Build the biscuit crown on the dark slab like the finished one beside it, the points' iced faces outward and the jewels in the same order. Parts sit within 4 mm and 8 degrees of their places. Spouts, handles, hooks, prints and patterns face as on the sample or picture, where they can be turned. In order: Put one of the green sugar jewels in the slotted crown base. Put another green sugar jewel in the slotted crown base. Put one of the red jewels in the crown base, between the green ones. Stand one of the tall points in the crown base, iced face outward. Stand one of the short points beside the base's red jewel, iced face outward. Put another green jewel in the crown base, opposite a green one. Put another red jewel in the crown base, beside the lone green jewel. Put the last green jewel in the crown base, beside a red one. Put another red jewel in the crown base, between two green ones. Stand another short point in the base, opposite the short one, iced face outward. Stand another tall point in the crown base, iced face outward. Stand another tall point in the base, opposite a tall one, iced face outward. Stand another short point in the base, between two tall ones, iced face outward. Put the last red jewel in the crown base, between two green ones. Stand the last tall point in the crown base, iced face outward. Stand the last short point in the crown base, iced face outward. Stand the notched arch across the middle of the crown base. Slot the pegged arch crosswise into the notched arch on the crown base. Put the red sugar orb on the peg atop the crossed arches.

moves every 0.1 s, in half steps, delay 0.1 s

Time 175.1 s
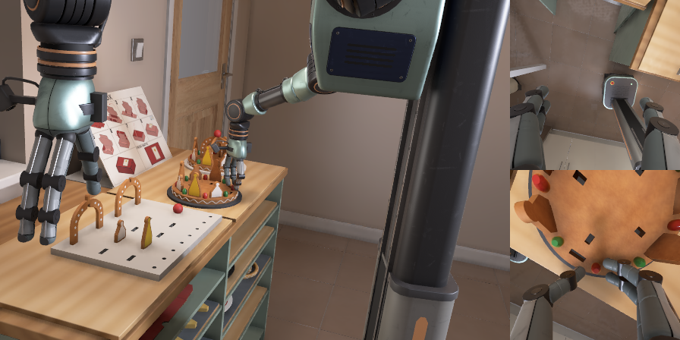C516 R494627636500600501460499592026t500478644i512519645m488522645e549529592 L452556391500600500509500600126t500575645i512426647m488426647e490435359

R478440438500484500500
R468446418500480500500t500498501
R461458401500476500500
R456470397497476499500
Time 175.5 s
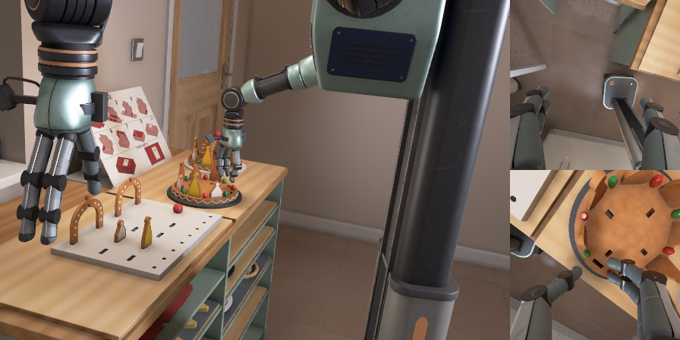C516 R489616623500600502450498586036t500473645i512526646m488526646e555521597 L452556391500600500509500600126t500575645i512426647m488426647e490435359

R455478393497476499500
R454480391498476501500
R456482390500476500500
R458484391500476500500
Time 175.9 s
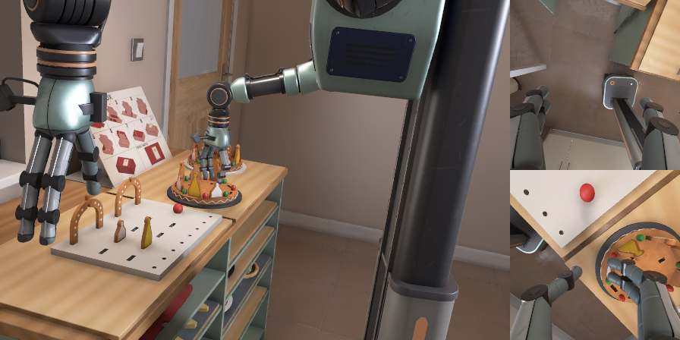C516 R479611601500600501436499576036t500473645i512526646m488526646e555527593 L451556391500600500509500600126t500575645i512426647m488426647e490435359

R456484391500476500500
R456484391498476501500
R453484390497476499500
R456484392499476498500
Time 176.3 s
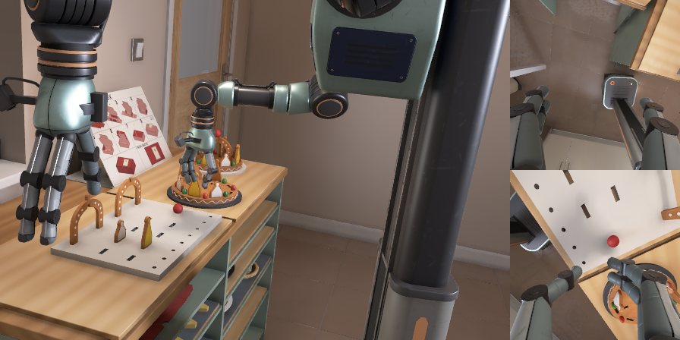C516 R470608579500600501423499564036t500473645i512526646m488526646e551543579 L452556391500600500509500600126t500575645i512426647m488426647e490435359

R456484392500476500500
R456484392500476500500
R456484391500476500500
R456488392500476500500
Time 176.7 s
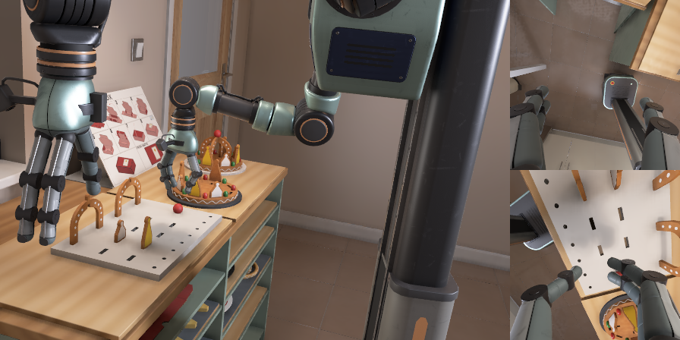C516 R460605557500600501414500550036t500473645i512526646m488526646e541556557 L452556391500600500509500600126t500575645i512426647m488426647e490435359

R458498396498476501500
R458512400498476501500
R466524417500480500500
R474528435500484500500
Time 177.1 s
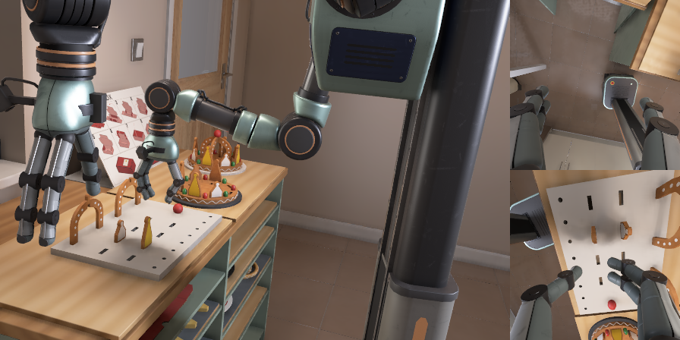C516 R451606536500600500406500535036t500473645i512526646m488526646e531560532 L452556390500600500509500600126t500575645i512426647m488426647e490435359

R488524464500490500500
R495516485
R501508497
hold
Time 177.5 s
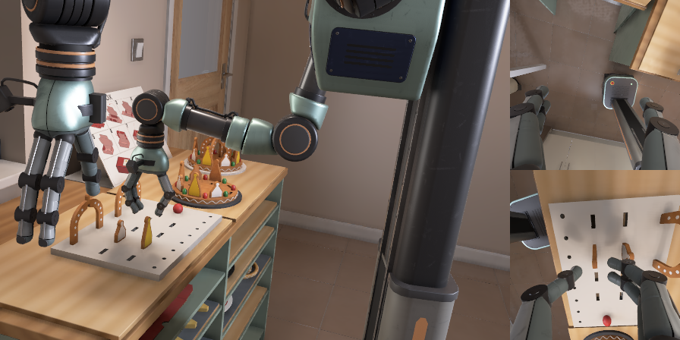C516 R448611528500600500404500529036t500473645i512526646m488526646e527559522 L452556390500600500509500600126t500575645i512426647m488426647e490435359

hold
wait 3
R502500504
hold
hold
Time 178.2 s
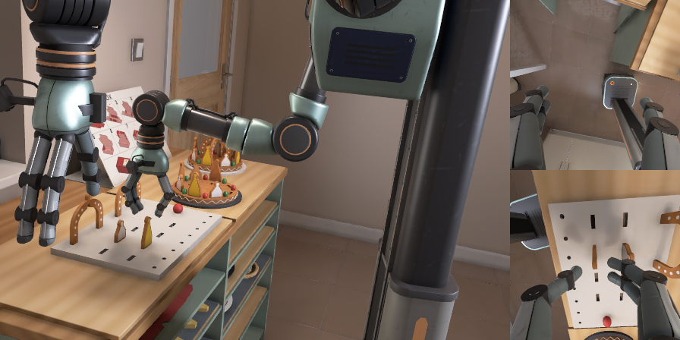C516 R448611529500600500404500529036t500473645i512526646m488526646e528559522 L452556390500600500509500600126t500575645i512426647m488426647e490435359

hold
R503510501t500505500i500495500m500495500
R504522500
R504540500t500505500
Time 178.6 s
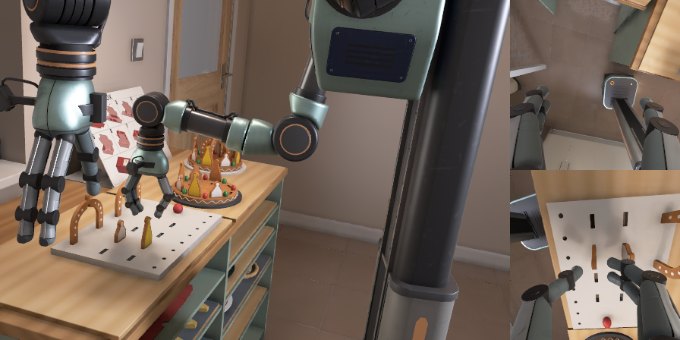C516 R448612529500600500404500529032t500475645i512524646m488524646e528559522 L452556390500600500509500600126t500575645i512426647m488426647e490435359

R503550501t500505500i500495500m500495500
R503552501t500505500i500496500m500495500
R501546502t500505500i500496500
R501528502t500505500i500495500m500495500
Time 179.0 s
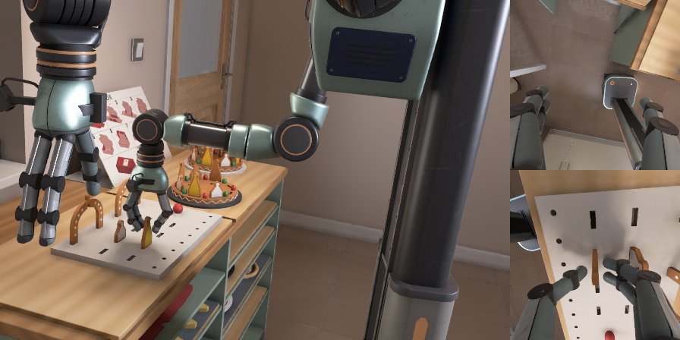C516 R449622529500600500404500530020t500481645i512519646m488518646e528559523 L452556391500600500509500600126t500575645i512426647m488426647e490435359

R501514502t500505500m500495500
Rt500505500i500496500
R503500501t500505500i500495500m500495500
Rt500505500m500495500
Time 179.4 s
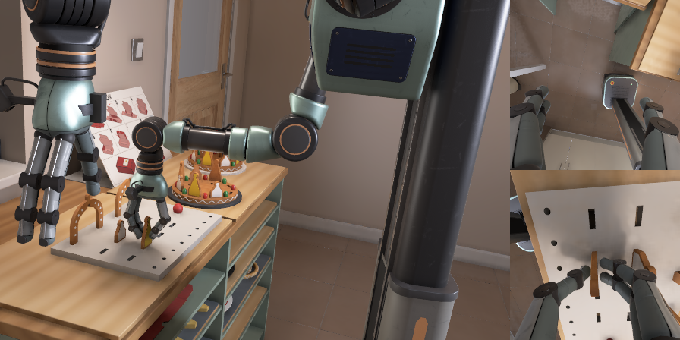C516 R448626529500600500404500530010t500487645i512514646m488514646e528559523 L452556390500600500509500600126t500575645i512426647m488426647e490435359

Rt500505500i500495500m500495500
Rt500500499i500495500m500499500
R503498501t500504498i500497499m500497499
R503490501t500509496i500494497m500494497
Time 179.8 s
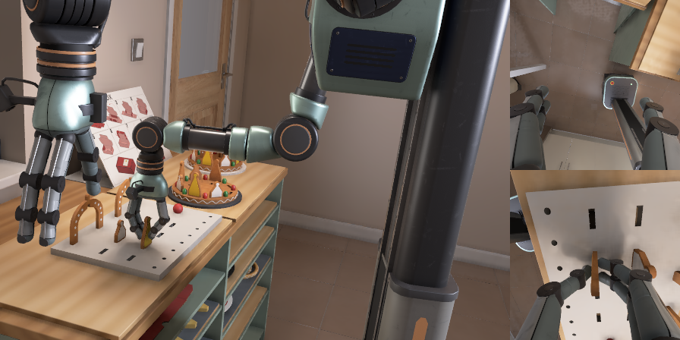C516 R449626529500600500404500530005t500488646i512511647m488511647e528559523 L452556391500600500509500600126t500575645i512426647m488426647e490435359

R503480501t500513494i500493496m500491496
R503460505
R508440512i500492497
R514428531t500511495m500491496
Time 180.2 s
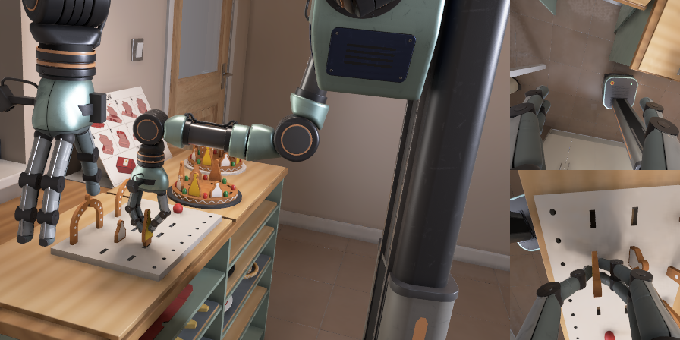C516 R449620529500600500404500529003t500490645i512511646m488510646e528559523 L452556390500600500509500600126t500575645i512426647m488426647e490435359

R524424553
R535436574
R541454589500500500500
R545474602501500502500
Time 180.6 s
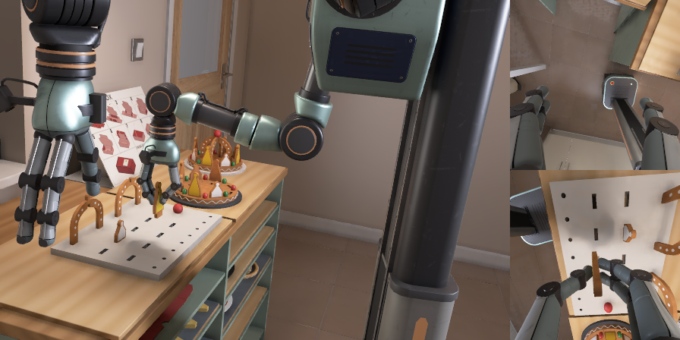C516 R454606540500600500404500530003t500490645i512511646m488510646e532560532 L452556390500600500509500600126t500575645i512426647m488426647e490435359

R547488606
R548496608
R548498608
R548498608
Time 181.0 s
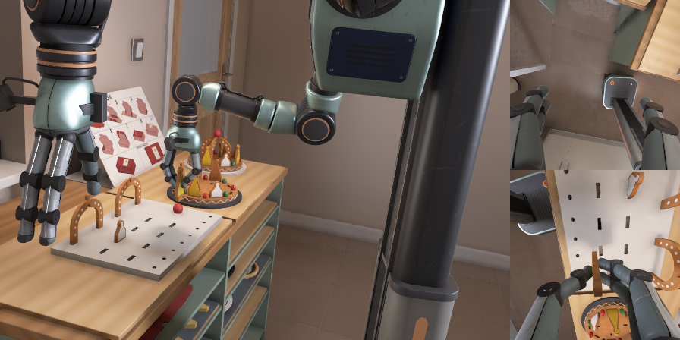C516 R463604562499600501404499529003t500490645i512511646m488510646e542555558 L452556391500600500509500600126t500575645i512426647m488426647e490435359

R551498609501500502500
R550498607
R551500609
R551500609
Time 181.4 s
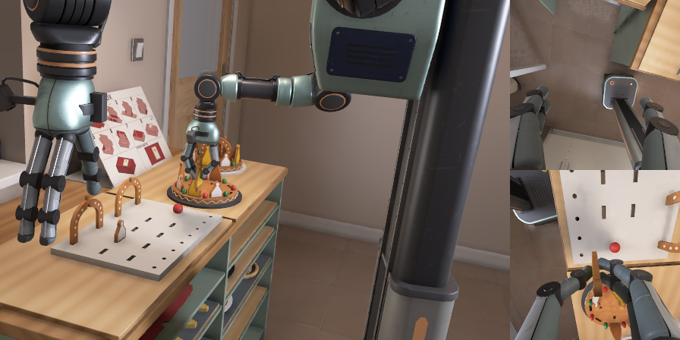C516 R473604584498600501404498529003t500490645i512511646m488510646e552539583 L452556391500600500509500600126t500575645i512426647m488426647e490435359

R551498609499500503500
R550498607
R548500608
R545510601
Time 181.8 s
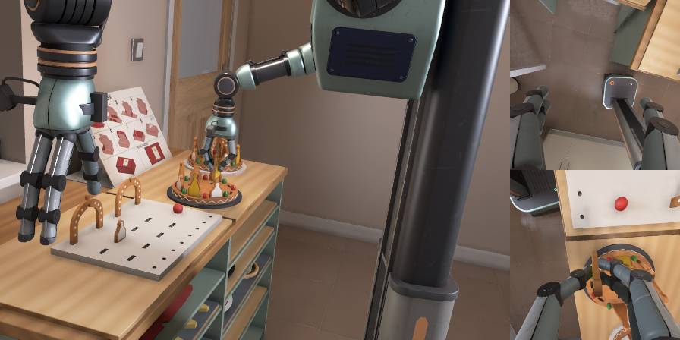C516 R483604607497600500404497529003t500490645i512511646m488510646e557513601 L452556391500600500509500600126t500575645i512426647m488426647e490435359

R543522597501500502500
R539540583i500491496
R532552564503500501500
R521554535
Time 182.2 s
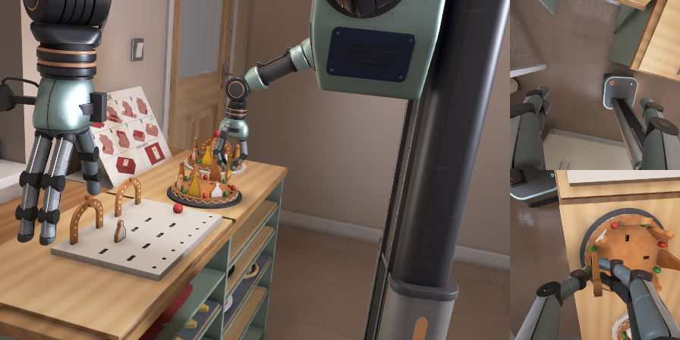C516 R491611626496600500405496530003t500490645i512511646m488510646e556507604 L452556391500600500509500600126t500575645i512426647m488426647e490435359

R511544515
R504528503
R502512499
hold
